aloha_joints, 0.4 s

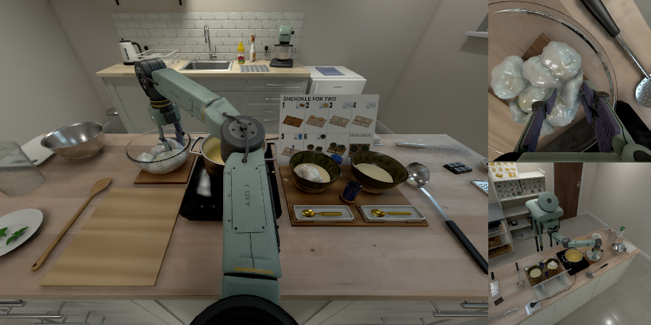R joints 5 105 -83 57 -81 104 8, 807 266 80, 0 0 -100, 72 -70 0, 45. Torso joints 620. Base. Head 0 40. Camera 241 0 459, 76 0 -64, 0 -100 0
[0.085, 1.830, -1.450, 0.992, -1.415, 1.813, 0.142, 0.38, 0.620, 0.000, 0.000, 0.000, -0.001, 0.700]

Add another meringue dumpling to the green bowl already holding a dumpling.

[0.096, 1.814, -1.454, 1.025, -1.418, 1.795, 0.162, 0.38, 0.620, 0.000, 0.000, 0.000, -0.001, 0.700]
